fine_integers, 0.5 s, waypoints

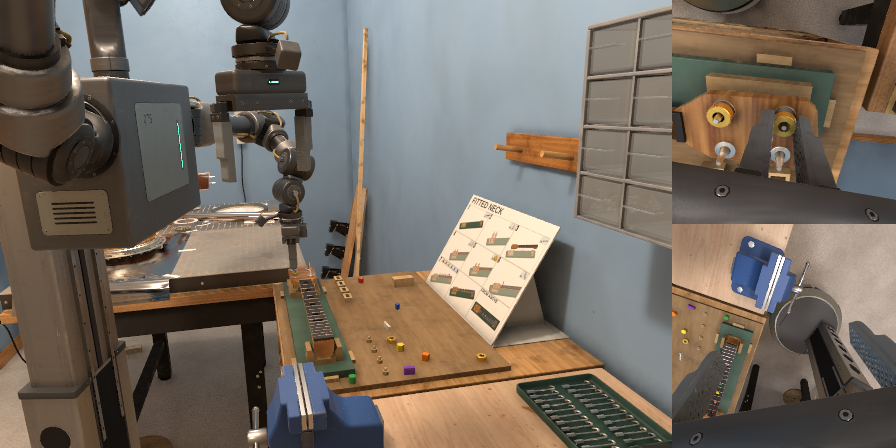R 381 -280 1342, 0 0 -100, -70 -72 0, 110. L 302 412 984, 0 0 -100, -9 100 0, 19. Base. Camera 502 -921 1417, -5 97 -23, 100 4 -4
38108,-27961,134239,29096,-11833,-27,11000,30194,41227,98432,-1393,31342,-41,1851,0,0,0

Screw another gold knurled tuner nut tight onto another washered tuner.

38121,-27978,134230,29097,-11833,-29,11000,30213,41236,98138,3326,31201,-44,0,10,1,-2
